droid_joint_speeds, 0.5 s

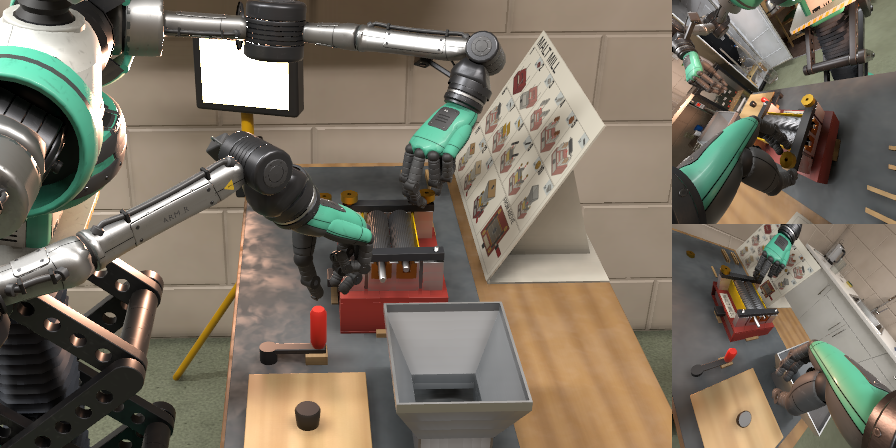R joints -25 82 42 132 88 -63 3, 415 -270 203, 0 0 -100, 82 57 0, 18, tips 15 31 124, 23 63 125, 6 64 125, -10 40 66, -21 39 60. L joints 92 10 -78 36 114 -103 -106, 571 68 147, -1 -1 -100, 71 70 -2, 30, tips 15 -24 124, 23 -69 126, 5 -69 125, -10 -41 59, -21 -39 53. Torso joints 215. Base. Camera 386 -1298 858, 3 87 -49, 100 -4 0

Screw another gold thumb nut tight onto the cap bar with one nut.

[0.00, -0.01, 0.01, 0.00, 0.00, -0.01, 0.00, 0.81, 0.000, 0.000, 0.000, 0.000, 0.000, 0.000, 0.000, 0.000, 0.000, 0.000, 0.000, 0.000, 0.000, 0.000, 0.000, -0.10, 0.66, -0.01, 1.06, 0.02, 0.91, 1.36, 0.67, 0.000, 0.000, 0.000, 0.000, 0.000, 0.000, 0.002, 0.000, 0.002, 0.000, 0.003, 0.013, -0.001, -0.002, 0.007, -0.001, 0.000, 0.000, 0.000]
